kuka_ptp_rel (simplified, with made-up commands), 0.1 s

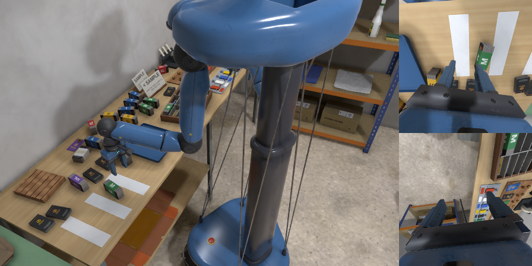R joints 20 -6 136 0 -111 33, 396 -331 217, 30 -11 -95, 78 60 18, 94. L joints 50 -2 112 1 -110 -38, 295 471 107, 0 -1 -100, -21 98 -1, 46. Torso joints 756. Base. Camera -653 747 1040, 62 -46 -63, -62 -78 -3

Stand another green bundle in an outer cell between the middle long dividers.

L: PTP_REL {A1 2.08, A2 1.15, A3 -2.42, A4 -0.14, A5 1.45, A6 -1.65}
